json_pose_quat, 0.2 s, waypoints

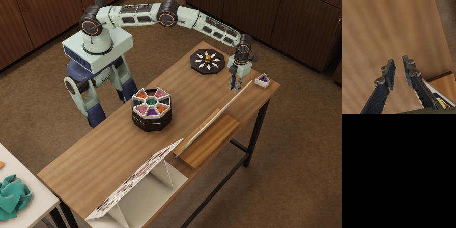R 623 335 77, -1 0 -100, 98 -18 -1, 20. Base. Camera 1226 -845 1479, -41 47 -78, 75 66 1
{"arm": {"position": [0.623, 0.335, 0.077], "rotation": [0.003, -0.768, -0.641, 0.004], "gripper": 0.020}, "base": [0.000, 0.000, 0.000]}

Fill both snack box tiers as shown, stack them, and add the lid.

{"arm": {"position": [0.623, 0.336, 0.077], "rotation": [0.002, -0.768, -0.641, 0.004]}, "base": [0.003, 0.022, 0.000]}
